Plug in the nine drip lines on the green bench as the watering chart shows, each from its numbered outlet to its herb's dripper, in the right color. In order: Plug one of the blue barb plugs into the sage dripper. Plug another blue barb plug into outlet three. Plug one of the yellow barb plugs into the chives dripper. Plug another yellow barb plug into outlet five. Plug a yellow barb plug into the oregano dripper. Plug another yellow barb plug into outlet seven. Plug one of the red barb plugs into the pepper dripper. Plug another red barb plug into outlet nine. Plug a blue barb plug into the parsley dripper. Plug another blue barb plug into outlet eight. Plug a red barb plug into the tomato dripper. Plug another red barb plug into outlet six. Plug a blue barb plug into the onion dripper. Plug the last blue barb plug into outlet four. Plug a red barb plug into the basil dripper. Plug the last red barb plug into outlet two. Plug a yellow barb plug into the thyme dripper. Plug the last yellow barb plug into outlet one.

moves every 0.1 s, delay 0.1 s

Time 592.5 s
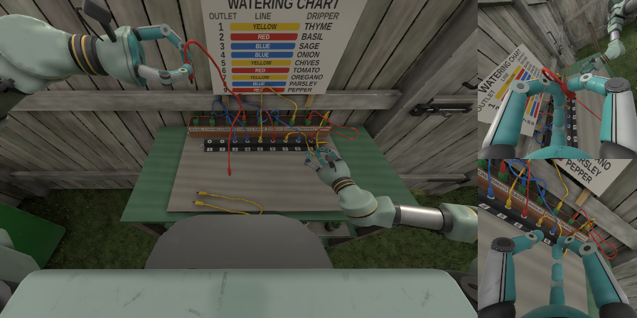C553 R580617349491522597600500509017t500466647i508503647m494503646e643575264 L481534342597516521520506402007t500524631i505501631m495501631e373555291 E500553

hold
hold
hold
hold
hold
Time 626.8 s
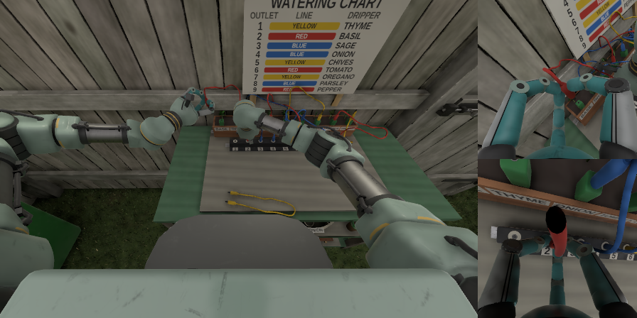C553 R519640392514590541594500467004t500480645i505502647m495503647e566584324 L474584389553505585585506447007t500524630i505501631m495500631e387553306 E500553

R501507498
R501510498
R501513497t500531480i459477452
R501514497m539476454
R500514496
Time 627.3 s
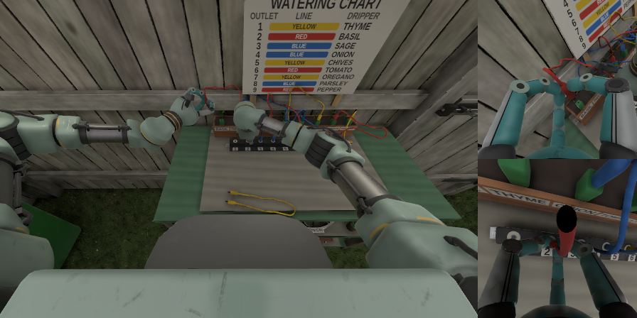C553 R519641393514589542594501467004t500481644i505502647m496503646e566584324 L474584389553505585585506447007t500524630i505501631m495500631e387554307 E500553

R500513497
R500513498
R501509499
R502509499
R502509498
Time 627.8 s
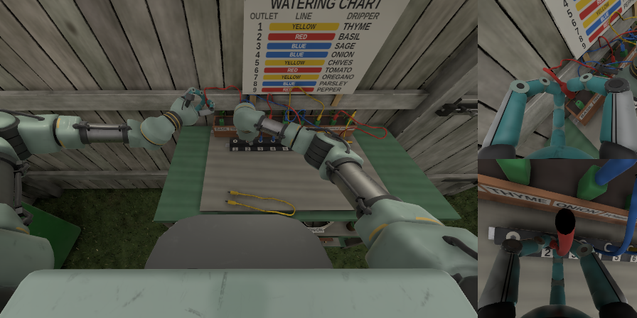C553 R519642393514589543594501467004t500481644i505502647m496503646e566585324 L474584390553505585585506447007t500524630i505501631m495500631e387554307 E500553

R502509497
R502508497
R502507497t500531480
R501503497
R501500497
R501499497
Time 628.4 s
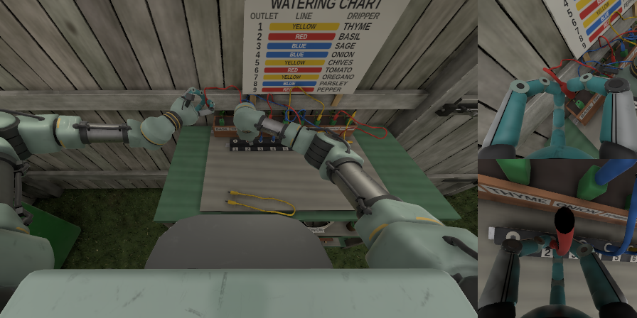C553 R519642393514590542594501467004t500481644i505502647m496503646e566585324 L474584390553505585585506447007t500524630i505501631m495500631e387554307 E500553

hold
hold
hold
R501497497
R501495497
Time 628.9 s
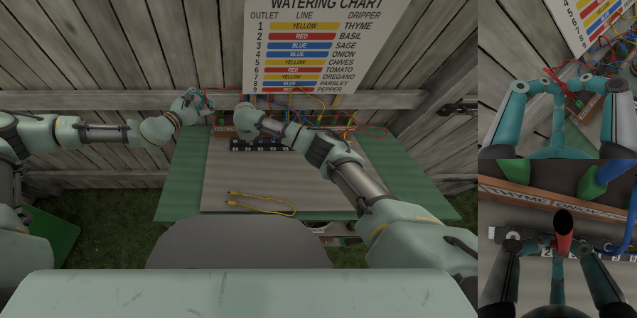C553 R519641392514590542594501467004t500480644i505502647m496503646e566585323 L474584389553505585585506447007t500524630i505501631m495500631e387553306 E500553

R501494498
hold
hold
hold
hold
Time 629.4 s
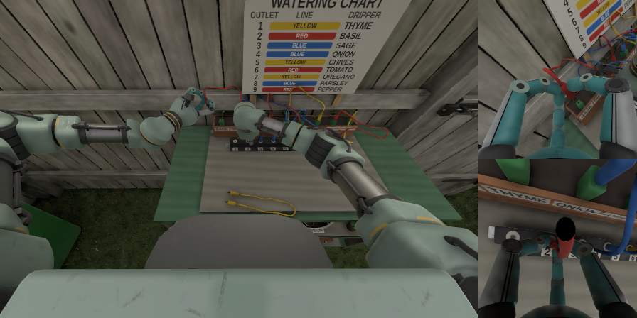C553 R519641392514590541594500467004t500480644i505502647m496503646e566584323 L474584389553506585585506447007t500524630i505501631m495500631e387553306 E500553

Rt500515492i470484473m528483475
Rt500482499i502502499m499500499
Rt500483498
Rt500484497
Rt500492500
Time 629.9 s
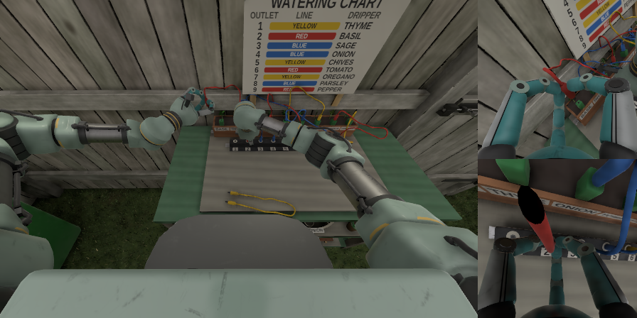C553 R519640392514590542594501467014t500469643i507502647m494502646e566584324 L474584389553505585585506447007t500524630i505501631m495500631e387553306 E500553

Rt500500503
Rt500504504
hold
hold
hold
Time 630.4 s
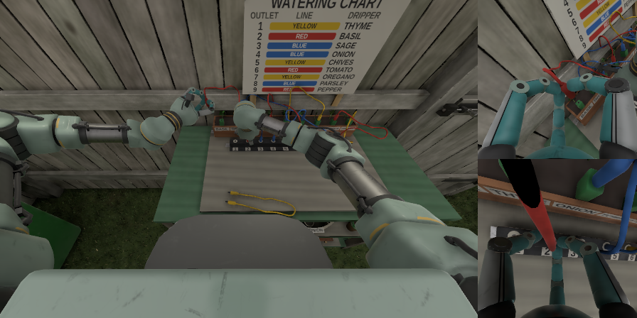C553 R519640392514590541594501467018t500465646i508504647m493503646e566584324 L474584389553505585585506447007t500524630i505501631m495500631e387553306 E500553

hold
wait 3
R502497491
R502496483 L502500500500499500500
R498492471 L505508508500496501500
R495487464501499500500 L509518518501492502500e523510520
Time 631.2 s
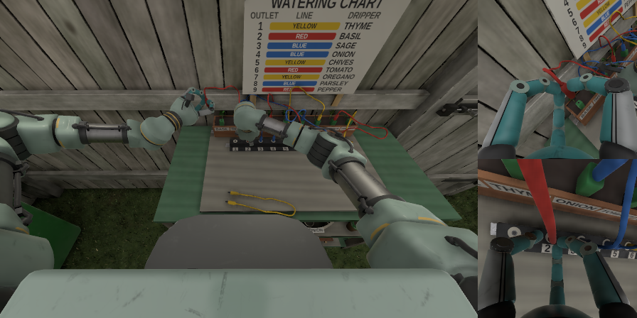C553 R519640390514590542594501467017t500466646i508504647m493503646e568584323 L474585389552505585585506447007t500524630i505501631m495500631e387553306 E500553

R496480464506493500500 L515532530501485503500
R502475467513487500500 L520543539500477502500
R513473470520483500500 L522552542497472501500
R524472470524481500500 L522556542493469500500
R536473467527482500500 L518555537491473500500
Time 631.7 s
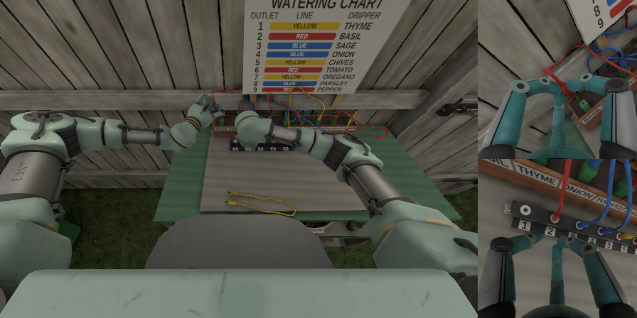C553 R519632378508583555598504479017t500466646i508504647m493503646e578585321 L479599402531507595595507468007t500524630i505501631m495500631e402562317 E500553

R547474464529484501500 L513550531491480500500
R556477463530487502500 L506540524494488501500
R563479463529490502500 L501530518
R567482464526492502500 L498519513499497500500
R569484465523495501500 L498512508
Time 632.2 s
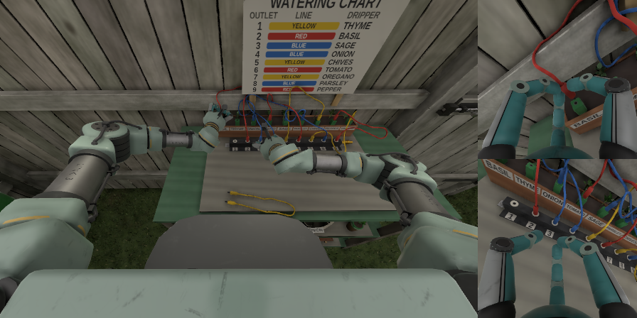C553 R537623366495557582600509500017t500466646i508504647m494503646e606588307 L482616414510515598599506489007t500524630i505501631m495500631e421574324 E500553

R570487466521496500500 L498506504
R571489468520498499500
R572492469519498497500
R571494471518498495500
R561497475515498494500
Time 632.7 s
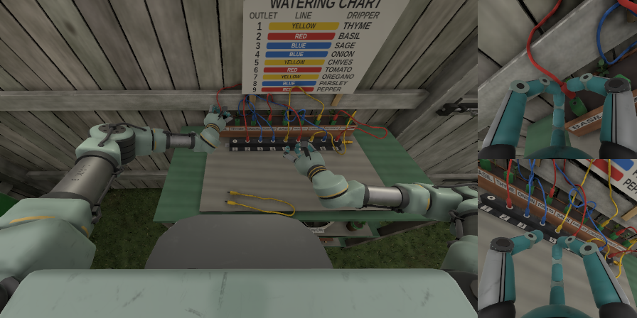C553 R564618355491533594599508507017t500466646i508504647m494503646e632583281 L482619416509515598599506490007t500524630i505501631m495500631e423576324 E500553

R549500480511498494500
R530500487507499496500
R516500493
hold
R501499499501500499500
